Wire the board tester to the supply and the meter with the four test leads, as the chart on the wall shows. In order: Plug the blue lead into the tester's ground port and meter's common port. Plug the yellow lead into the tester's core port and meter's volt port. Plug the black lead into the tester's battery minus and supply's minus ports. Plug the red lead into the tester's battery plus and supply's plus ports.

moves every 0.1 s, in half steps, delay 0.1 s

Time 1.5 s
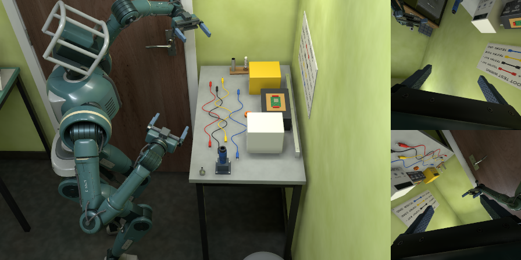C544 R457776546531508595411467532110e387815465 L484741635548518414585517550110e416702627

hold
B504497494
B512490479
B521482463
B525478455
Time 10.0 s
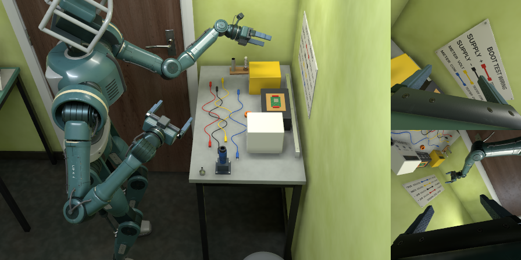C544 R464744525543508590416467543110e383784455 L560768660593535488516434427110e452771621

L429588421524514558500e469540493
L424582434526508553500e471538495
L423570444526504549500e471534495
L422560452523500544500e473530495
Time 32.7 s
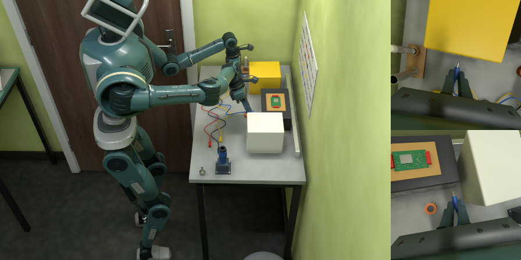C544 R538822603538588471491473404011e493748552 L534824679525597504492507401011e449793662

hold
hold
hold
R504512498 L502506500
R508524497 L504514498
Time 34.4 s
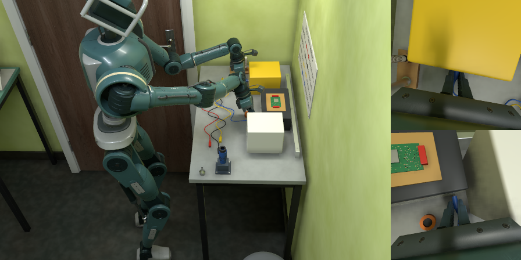C544 R544834602538588472492473404011e488755558 L539832678525597504491507401011e452790661

R514502500 L516502498
R524504499 L524502497
R532504498500498498500 L532502498
R536504498 L536502498
R530504499 L532500496
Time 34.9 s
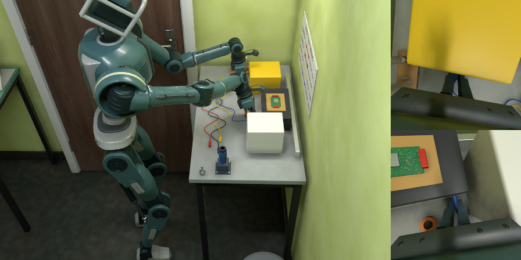C544 R546834602537588471492472404011e487756561 L541832678524597504492507401011e455788661

hold
R516502500 L516500496
R508502501 L506500497
R506502501
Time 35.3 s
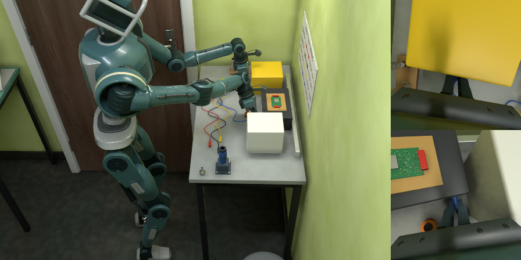C544 R547834601537588471492472404011e486756562 L543832678524597505492507401011e456787660

hold
hold
L516498498
L526498497500502498500
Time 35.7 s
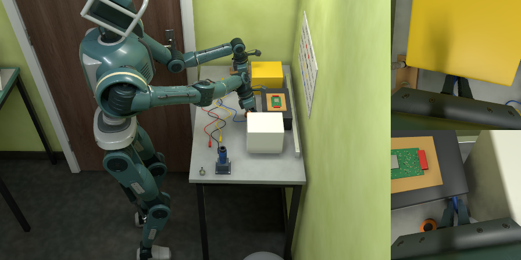C544 R547834601538588471492472404011e487756561 L543832678525597505492507401011e456788660

L538500496
R506502501 L542498495
L540496496
L536494496
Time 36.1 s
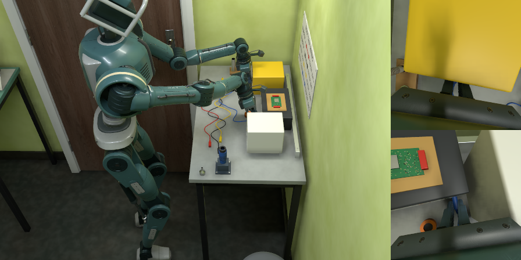C544 R547834601538588471492472404011e487756561 L547833678523597505491507401012e460783660

L534494496
L532492496
L526492497
hold
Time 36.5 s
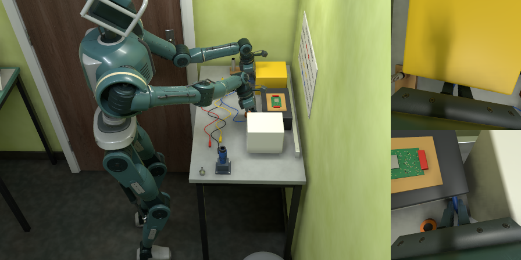C544 R547834601538588472492473404011e487756560 L550833677523597505491507401011e464779660

L510492497
L502492500
L500492500
hold
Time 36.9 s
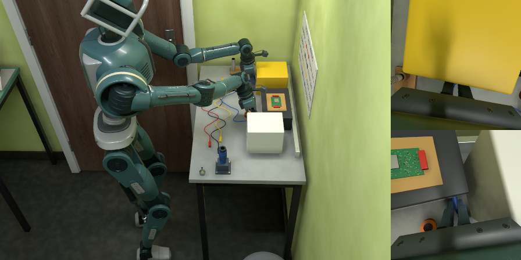C544 R547834601538588471492472404011e487756560 L551833677524597505491507401011e463780660

hold
L502496500500500498510
L500500500500500498508
L496502500499500492500
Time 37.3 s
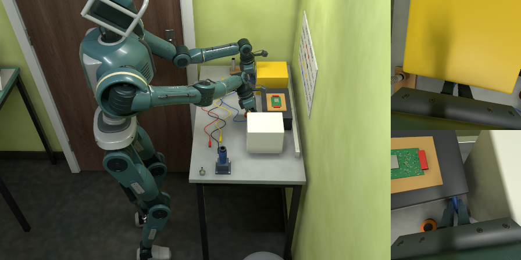C544 R547834601538588471492472404011e487756560 L551833677525597504491507401014e463780660

L490504501499500488500
L488502503498500484500
L490500503498502484500
L494502501499502490500
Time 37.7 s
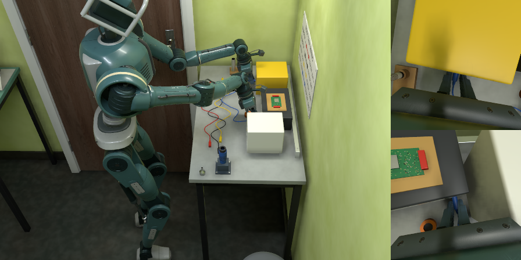C544 R547834601538588471492472404011e487756560 L549832677533594504492507401019e457786660

L498502500500500496500
hold
hold
hold
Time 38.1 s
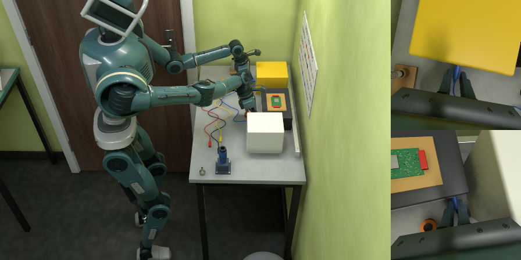C544 R547834601538588471492472404011e487756560 L548832677537593503491507401019e454789660

hold
hold
L502502500
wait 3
L500502500500500500481
hold
L500500500
hold
hold
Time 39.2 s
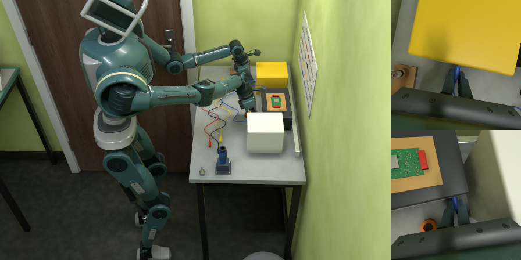C544 R547834601538588471492472404011e487756560 L548832677537593503491507401011e454789660

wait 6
L508498497
L514498496
L522498496
L526498495
